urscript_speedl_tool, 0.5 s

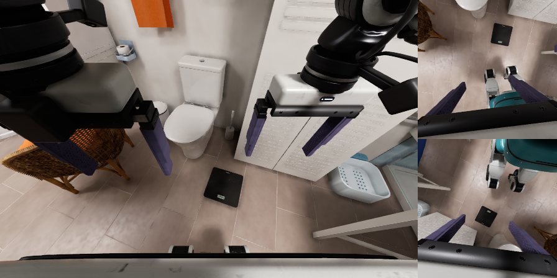R 162 262 189, 0 100 0, -100 0 0, 128. L -143 220 122, 0 100 0, 100 0 0, 128. Base. Head 0 50. Camera 473, 0 76 64, 100 0 0

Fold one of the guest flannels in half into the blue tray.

speedl(in_tool([0.000, 0.000, 0.000, 0.00, 0.00, 0.00]), a=5) # right
rq_move(0) # right
speedl(in_tool([0.001, 0.002, 0.000, 0.00, 0.00, 0.00]), a=5) # left
rq_move(0) # left
set_base([0.056, -0.005, -0.366])
set_head([0.00, 0.00])
